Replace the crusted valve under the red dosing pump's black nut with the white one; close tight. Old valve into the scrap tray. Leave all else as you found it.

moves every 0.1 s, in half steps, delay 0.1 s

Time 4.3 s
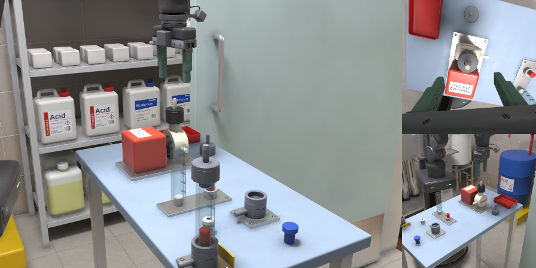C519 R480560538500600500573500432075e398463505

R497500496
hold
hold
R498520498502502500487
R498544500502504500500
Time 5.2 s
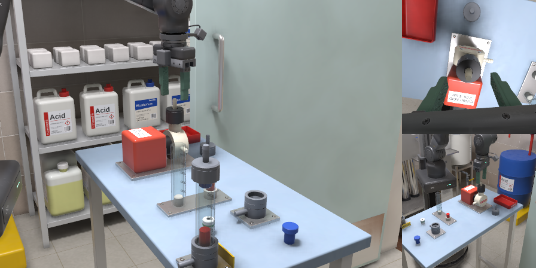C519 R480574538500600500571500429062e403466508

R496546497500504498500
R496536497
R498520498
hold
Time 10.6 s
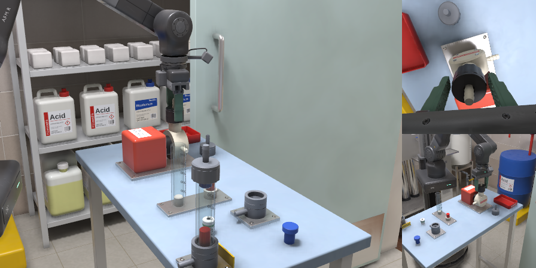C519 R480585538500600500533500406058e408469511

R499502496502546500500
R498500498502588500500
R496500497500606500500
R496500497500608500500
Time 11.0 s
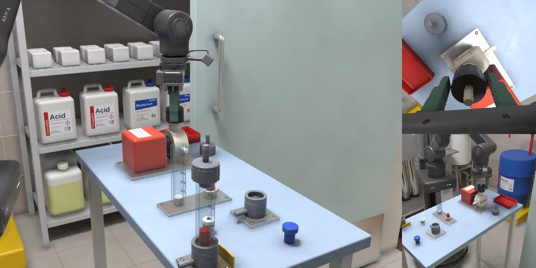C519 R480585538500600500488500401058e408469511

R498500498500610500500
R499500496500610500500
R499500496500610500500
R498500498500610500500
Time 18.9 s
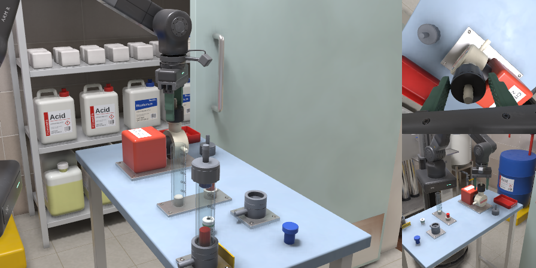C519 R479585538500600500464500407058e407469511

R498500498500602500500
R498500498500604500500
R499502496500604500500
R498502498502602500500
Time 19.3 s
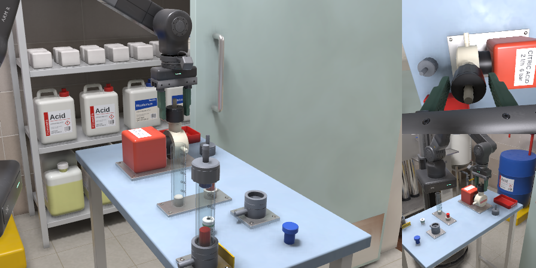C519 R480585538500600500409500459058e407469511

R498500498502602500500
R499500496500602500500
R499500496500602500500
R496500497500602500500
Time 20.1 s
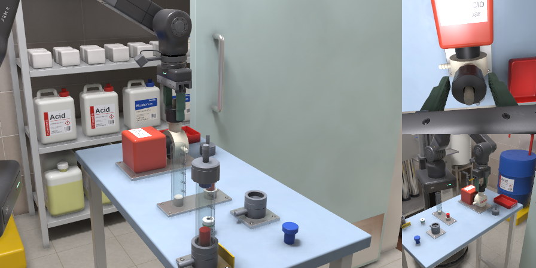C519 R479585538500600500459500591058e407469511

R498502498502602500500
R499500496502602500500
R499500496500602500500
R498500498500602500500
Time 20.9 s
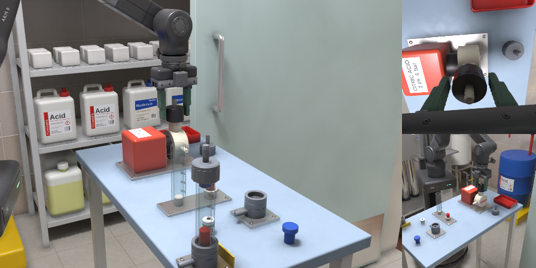C519 R480585538500600500591500542058e407469511

R498500498500602500500
R496500497500602500500
R497502496500602500500
R499500496500596500500
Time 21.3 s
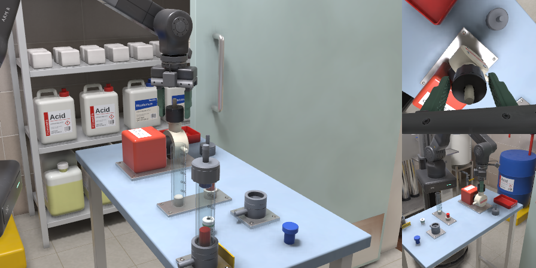C519 R479585538500600500594500466058e407469511

R498500498500560500500
R498500498
hold
hold
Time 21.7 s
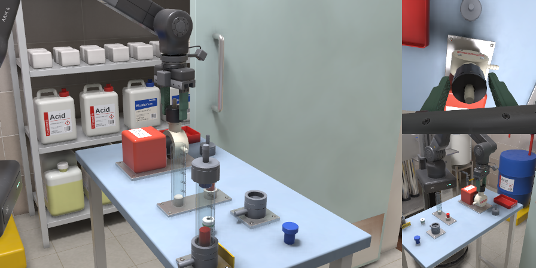C519 R479585538500600500569500427058e407469511

R498502498500500498460
R498502498500500498460
R498500498500500500460
R499500496502500500460
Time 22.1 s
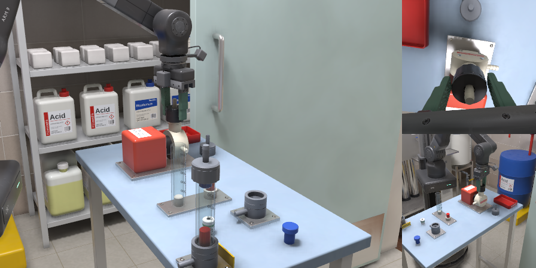C519 R480585538500600500569499427048e407469511

R498500498502500500490
R498500498500500500490
R498500498500476500490
R498500498500430500500
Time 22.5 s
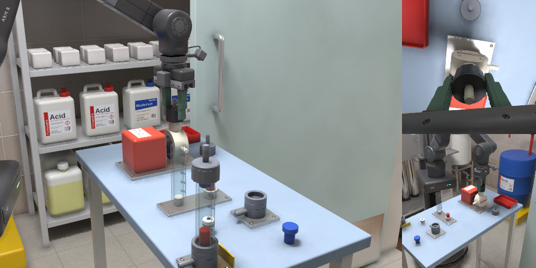C519 R480585538500600500571500429047e407469511

R498500498500400500500
R498500498500392500500
R498500498500390500500
R496500497500390500500
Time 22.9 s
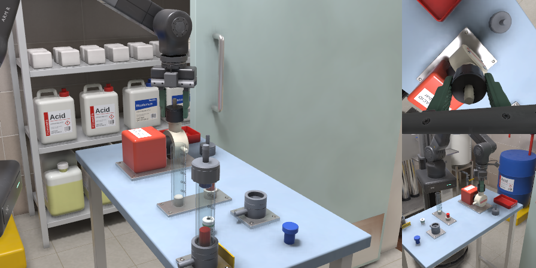C519 R480585538500600500600500495047e407469511

R496500497500390500500
R496500497500390500500
R496500497500390500500
R496500497498390500500
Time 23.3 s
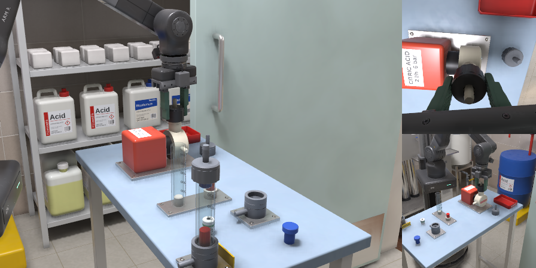C519 R480585538500600501571500571047e407469511

R496500497500390500500
R496500497500388498500
R497500496500388498500
R497500496500390498500
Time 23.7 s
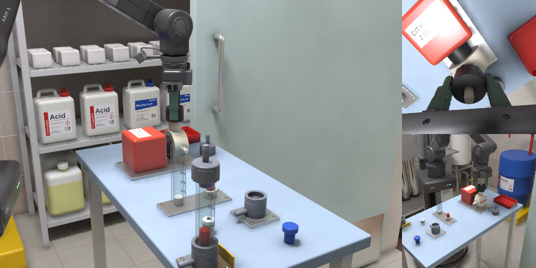C519 R480585538500600500494500600047e407469511

R497500496500390498500
R497500496500390498500
R497500496500390498500
R497500496500390498500
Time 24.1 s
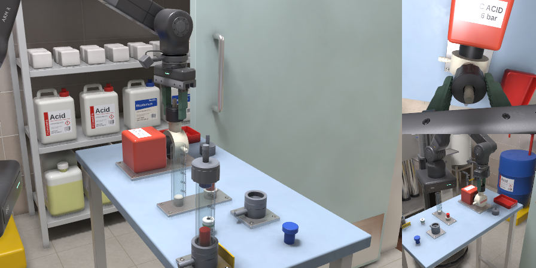C519 R480585538500600500422500563047e407469511

R497500496500390498500
R497500496500390498500
R497500496500390498500
R497500496500390498500
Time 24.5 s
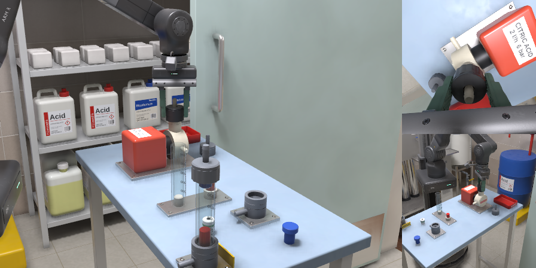C519 R480585538500600500401500484047e407469511

R497500496500390498500
R499500496500390498500
R499500496500390500500
R499500496500390500500
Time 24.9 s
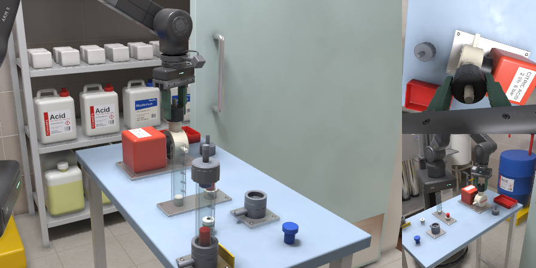C519 R480585538500600500446499416047e407469511

R499500496502390500500
R499500496500390500500
R499500496500414500500
R498500498502458500500
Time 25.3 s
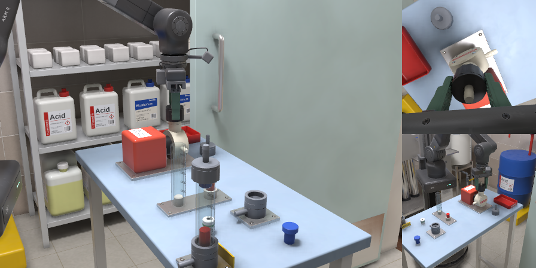C519 R480585538500600500524500403047e407469511

hold
hold
R498500498500500500511
hold
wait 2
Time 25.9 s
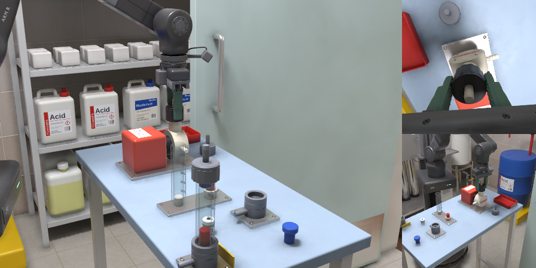C519 R480585538500600500534500406047e407469511

hold
hold
R497500496502508500500
R497500496502548500500
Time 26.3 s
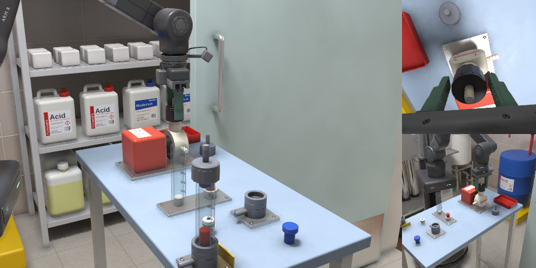C519 R480584538500600500533500406058e407469511

R499500496500588500500
R498500498500606500500
R498500498500610500500
R498500498500610500500
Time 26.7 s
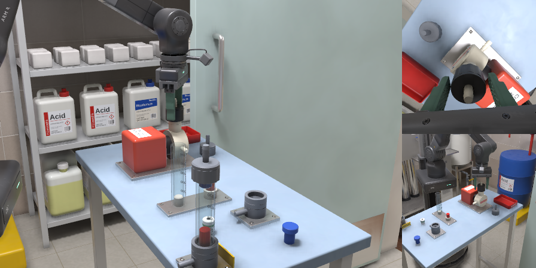C519 R479584538500600500469500405058e407469511

R498502498500610500500
R498502498500610500500
R498500498500610500500
R498500498500610500500
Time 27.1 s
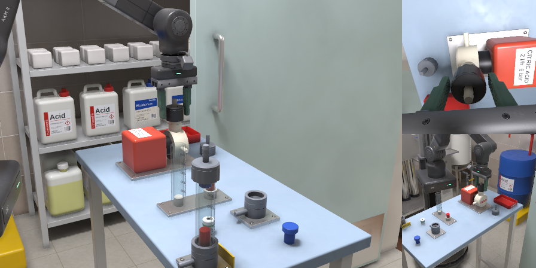C519 R480585538500600500408500460058e407469511

R499500496500610500500
R499500496500610500500
R498500498502610500500
R496500497502608500500
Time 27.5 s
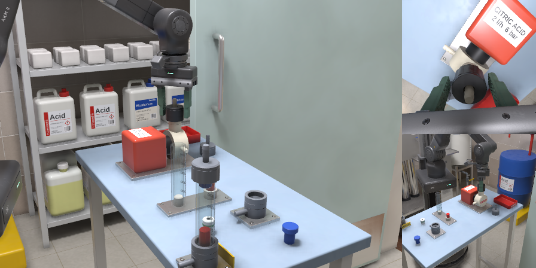C519 R480584538500600500409500541058e407469511

R497500496500610500500
R498502498500610500500
R498502498500610500500
R498500498500610500500
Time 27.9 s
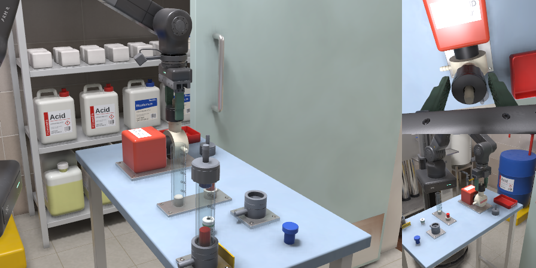C519 R479585538500600500470500595058e407469511

R498500498502610500500
R498500498502610500500
R499500496500610500500
R499500496500610500500
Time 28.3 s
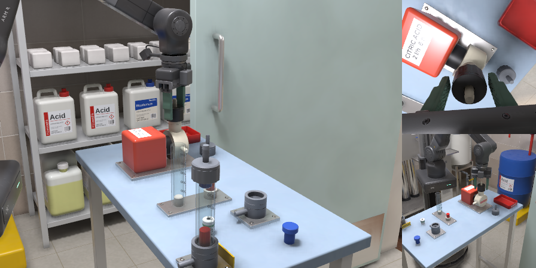C519 R480584538500600500551500586058e407469511

R498500498500610500500
R498500498500610500500
R498502498500608500500
R496502497502610500500
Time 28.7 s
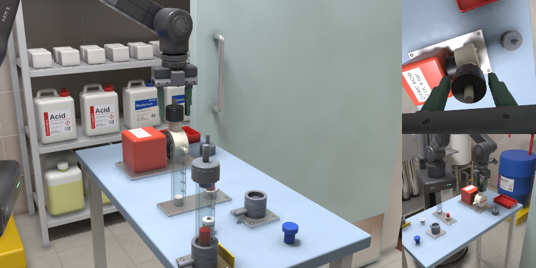C519 R480584538500600500598500520058e407469511

R498500498502610498500
R499500496500610500500
R499500496500602500500
R498500498500564500500
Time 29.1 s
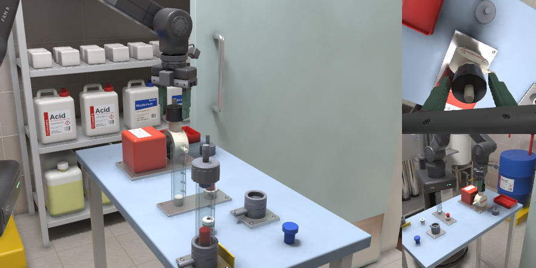C519 R480584538500600500581500441058e407469511

hold
hold
hold
R499502496500500500460
R499502496500500500460
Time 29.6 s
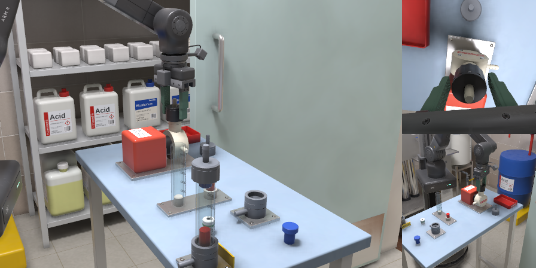C519 R480584538500600500569500427058e407469511

R498500498500500500460
hold
R498500498500500500460
R498500498500500500490
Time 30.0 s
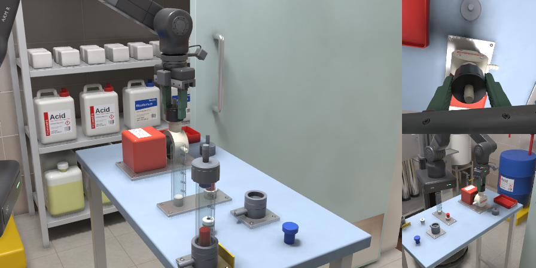C519 R480584538500600500569500427047e407469511

R498500498500474498490
R498500498500430498490
R498498498500400500500
R498498498500392500500
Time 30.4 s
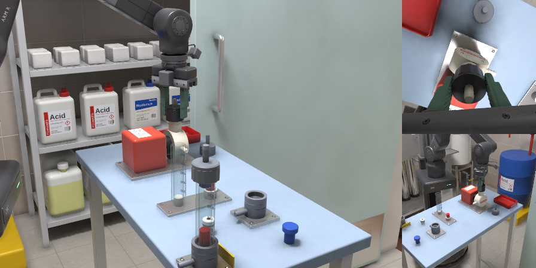C519 R480584538500600500589500455047e407469511

R498496498500390500500
R496496497500390500500
R496496497500390500500
R496494497500390500500
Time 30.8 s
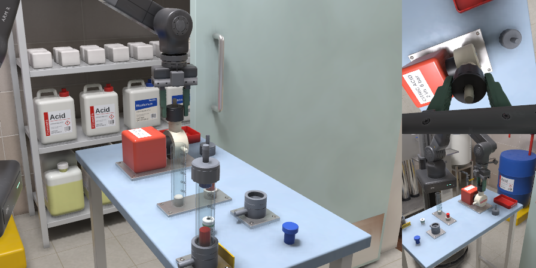C519 R480584538500600500593500536047e407469511

R496494497500414500500
R499500496500460500500
R499502496500490500500
hold
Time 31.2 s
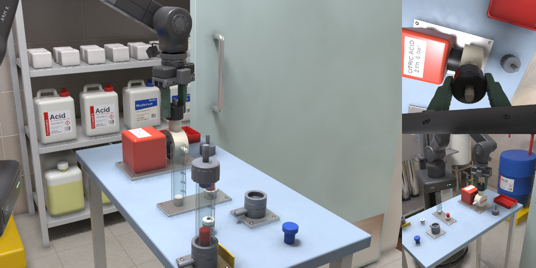C519 R480583538500600500565500576047e407469510

hold
R498504498500496500511
R498506498500490500500
R498506498502488500500
R498502498502490500500
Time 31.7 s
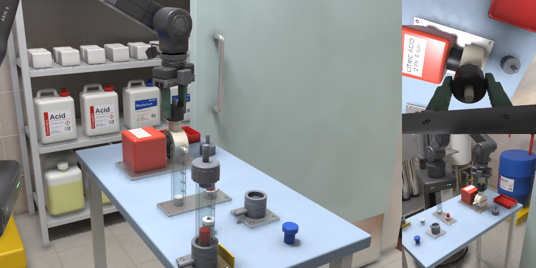C519 R480584538500600500562500579058e407469511

hold
hold
R499480496500512500500
R499462496500524500500
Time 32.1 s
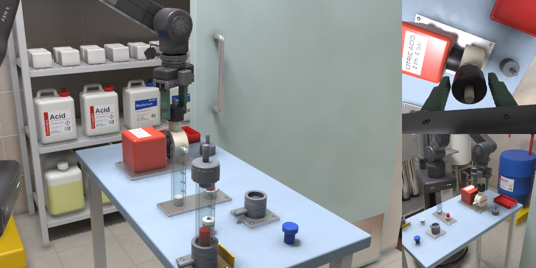C519 R480584538500600500558500581058e407469511

R499456496500526500500
R500464498502524500500
R500478498507528505500
R498492498513536510500
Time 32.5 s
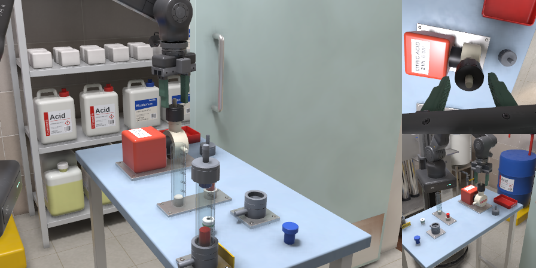C519 R480576538500600501572499569058e404467508

R498498500520548515500
R498496500526556516500
R500496500531560512500
R500496500531562508500
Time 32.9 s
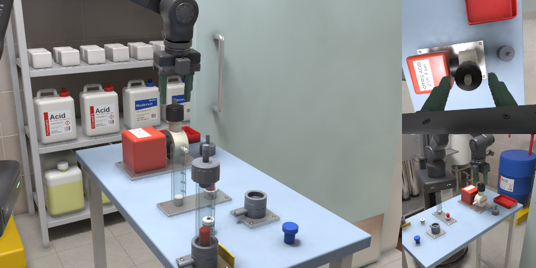C519 R480574539493598516592500540058e405466505

R500498500532562504500
R500500500532560500500
R500502500533560496500
R500500498533562494500
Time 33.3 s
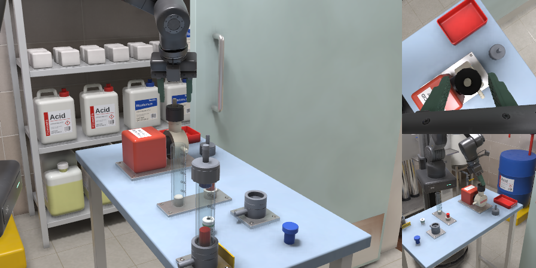C519 R480574539503591541600500494058e402464498

R500502498530560490500
R500504498526554487500
R498504498520542488500
R499502496513528492500
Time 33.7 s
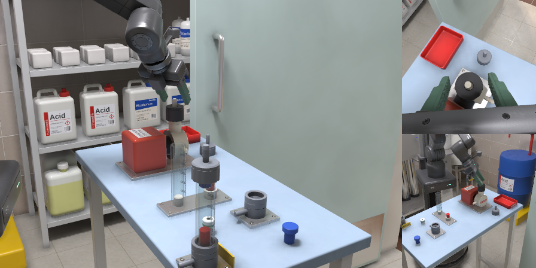C519 R481574540530579553587500451058e395460494

R498502498506514497500
hold
hold
hold
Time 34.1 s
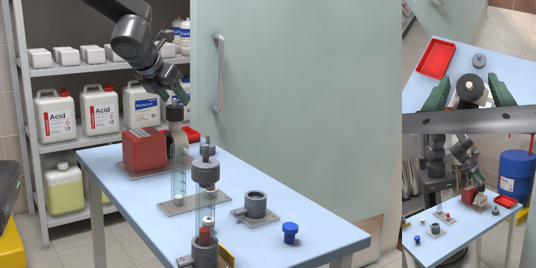C519 R481575540540575553579500439058e393460494

R499502496500500500460
R499502496500500500460
R499502496500500500460
hold
R499500496500500498460
hold
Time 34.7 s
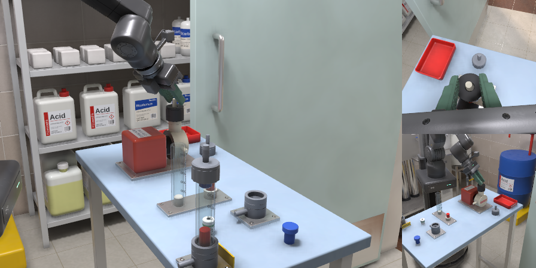C519 R481575540540575553579500439019e394460494

hold
hold
hold
hold
